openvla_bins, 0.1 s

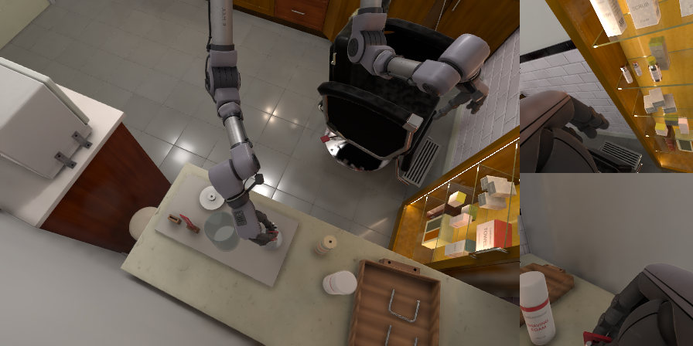R 33 174 835, 60 40 69, -3 87 -48, 0, tips 15 38 124, 21 53 125, 5 52 125, -12 43 56, -28 40 50. L 555 -173 811, -1 51 86, -96 24 -16, 96, tips 15 12 123, 26 -105 124, 5 -106 125, -16 -106 122, -40 -102 103. Base. Camera 1054, 0 -40 -92

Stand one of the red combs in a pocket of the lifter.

128 132 136 128 128 128 0 128 128 128 128 128 128 128 128 128 128 128 128 128 128 128 128 128 128 128 128 128 255 128 128 128 128 128 128 128 128 128 128 128 128 128 128 128 128 128 128
